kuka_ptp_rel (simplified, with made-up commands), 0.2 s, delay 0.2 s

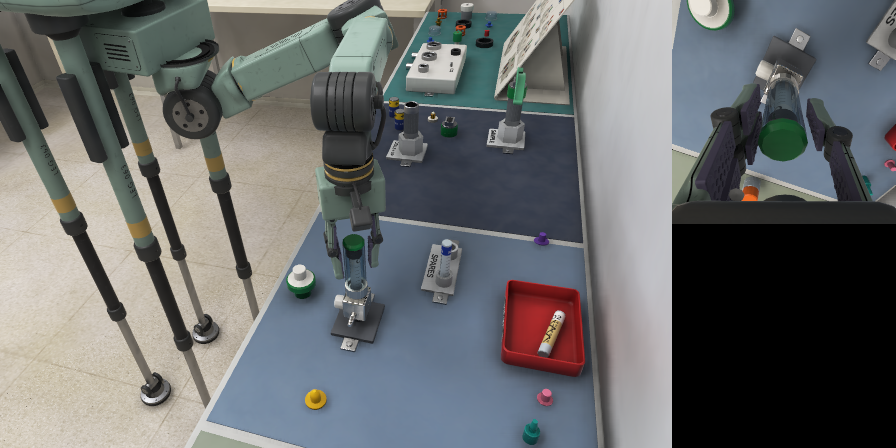R joints -25 112 84 98 67 93 -19, 671 -227 140, 0 0 -100, 82 57 0, 40. Torso joints 617. Camera 923 -732 654, -38 68 -62, 90 43 -7

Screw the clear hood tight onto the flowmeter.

PTP_REL {A1 0.10, A2 0.02, A3 0.05, A4 -0.06, A5 -0.03, A6 0.08, A7 -22.99}
